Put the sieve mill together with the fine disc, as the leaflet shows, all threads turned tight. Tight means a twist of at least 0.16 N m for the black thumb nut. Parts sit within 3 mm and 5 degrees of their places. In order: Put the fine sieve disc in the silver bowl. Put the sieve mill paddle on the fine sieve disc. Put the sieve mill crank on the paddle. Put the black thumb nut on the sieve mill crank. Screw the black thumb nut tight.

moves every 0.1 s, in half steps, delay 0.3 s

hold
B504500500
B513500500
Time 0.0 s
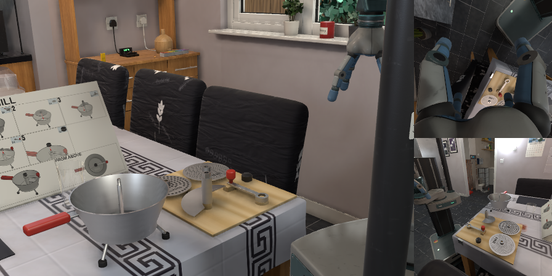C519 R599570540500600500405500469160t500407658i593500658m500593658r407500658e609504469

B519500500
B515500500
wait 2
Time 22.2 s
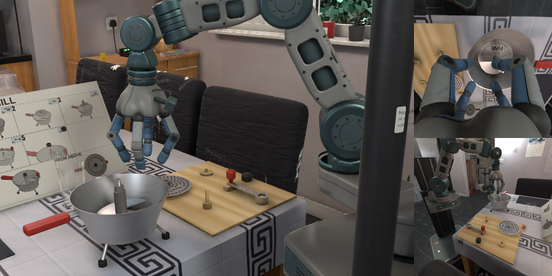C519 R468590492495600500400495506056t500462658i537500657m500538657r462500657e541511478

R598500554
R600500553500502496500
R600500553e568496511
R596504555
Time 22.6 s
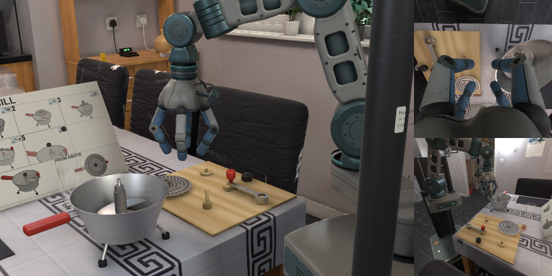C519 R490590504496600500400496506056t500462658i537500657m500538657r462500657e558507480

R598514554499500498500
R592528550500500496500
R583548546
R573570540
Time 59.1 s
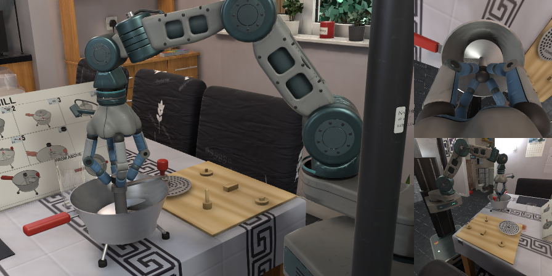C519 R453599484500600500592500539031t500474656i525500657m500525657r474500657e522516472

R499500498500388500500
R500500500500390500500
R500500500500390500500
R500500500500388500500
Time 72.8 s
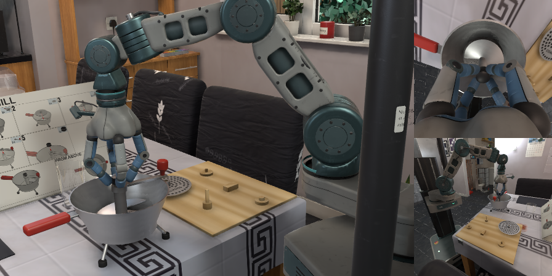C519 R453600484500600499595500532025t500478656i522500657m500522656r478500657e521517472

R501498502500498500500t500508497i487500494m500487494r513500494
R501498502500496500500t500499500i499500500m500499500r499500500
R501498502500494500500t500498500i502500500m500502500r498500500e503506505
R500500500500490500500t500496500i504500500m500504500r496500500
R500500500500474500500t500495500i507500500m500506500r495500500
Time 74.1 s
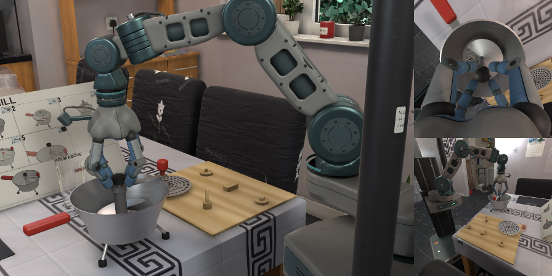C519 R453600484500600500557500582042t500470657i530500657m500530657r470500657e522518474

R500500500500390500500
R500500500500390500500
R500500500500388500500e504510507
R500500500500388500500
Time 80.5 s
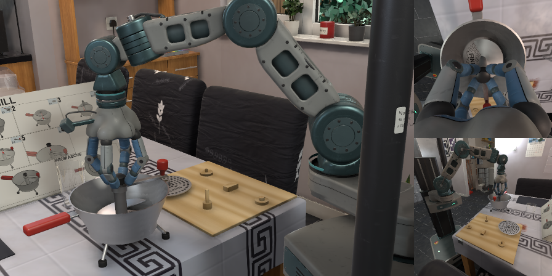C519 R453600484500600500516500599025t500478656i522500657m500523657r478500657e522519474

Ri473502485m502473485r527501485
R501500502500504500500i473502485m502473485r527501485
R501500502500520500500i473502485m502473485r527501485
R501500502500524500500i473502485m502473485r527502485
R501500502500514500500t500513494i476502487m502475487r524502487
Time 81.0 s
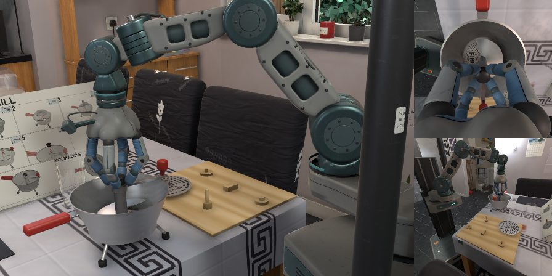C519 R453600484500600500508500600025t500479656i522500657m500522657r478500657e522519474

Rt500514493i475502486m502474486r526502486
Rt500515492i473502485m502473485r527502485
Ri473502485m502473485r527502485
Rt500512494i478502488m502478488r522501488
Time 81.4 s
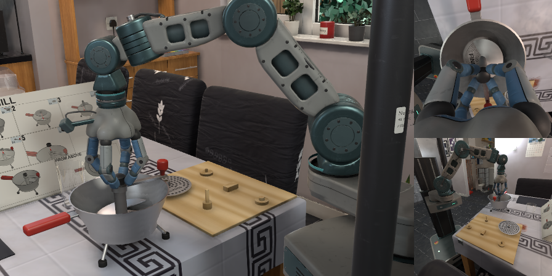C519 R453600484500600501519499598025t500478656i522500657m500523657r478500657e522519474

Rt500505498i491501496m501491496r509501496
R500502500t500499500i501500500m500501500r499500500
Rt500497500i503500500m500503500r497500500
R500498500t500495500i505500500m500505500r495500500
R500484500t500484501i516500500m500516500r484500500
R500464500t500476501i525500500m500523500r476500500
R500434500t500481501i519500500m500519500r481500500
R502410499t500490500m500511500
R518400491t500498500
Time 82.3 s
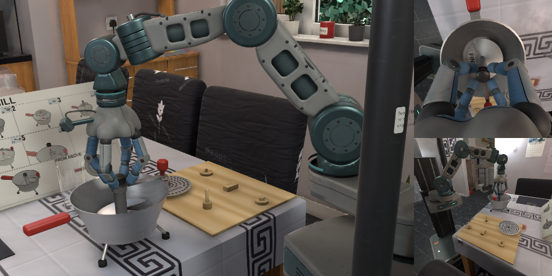C519 R453599484500600500520500598039t500471657i529500657m500529657r472500657e522519474

R534406483m500501500
R541434480
R539466480
R526488489
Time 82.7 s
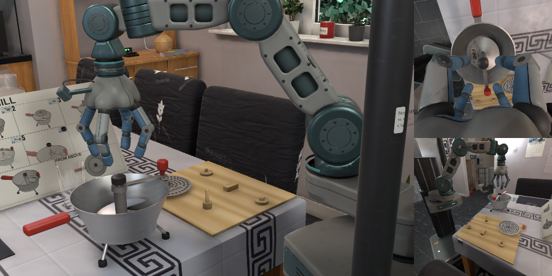C519 R454582484500600500520500598075t500452658i547500658m500547658r453500657e526515472

R512496496
hold
hold
hold
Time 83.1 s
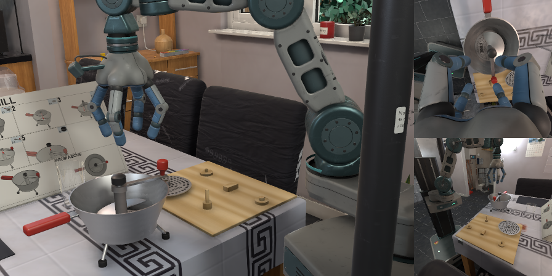C519 R461572480500600501520500598076t500453658i548500658m500547658r453500657e533511470

hold
hold
hold
R500500500
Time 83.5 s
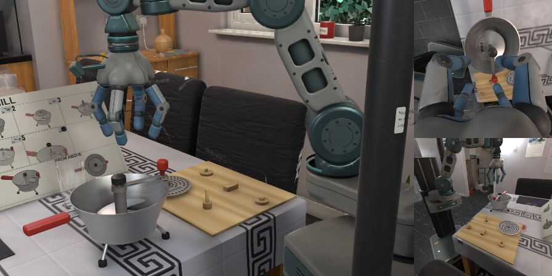C519 R462572480500600500520500598076t500453658i548500658m500547658r453500657e533511470

hold
hold
hold
hold
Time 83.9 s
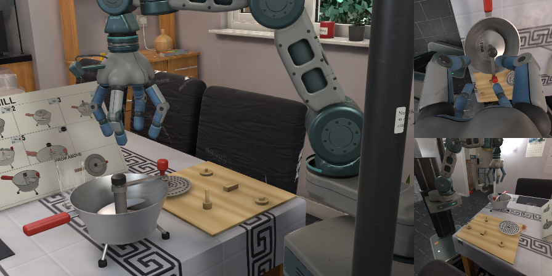C519 R462572480500600500520500598076t500453658i548500658m500547658r453500657e533511470

hold
hold
hold
hold
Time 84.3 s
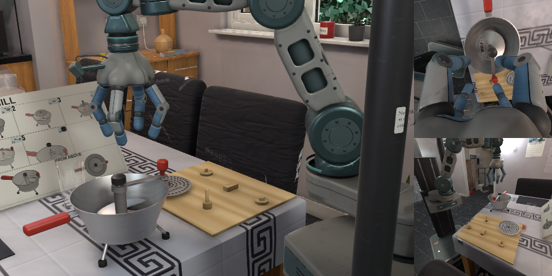C519 R462572480500600500520500598076t500453658i548500658m500547658r453500657e533511470

done
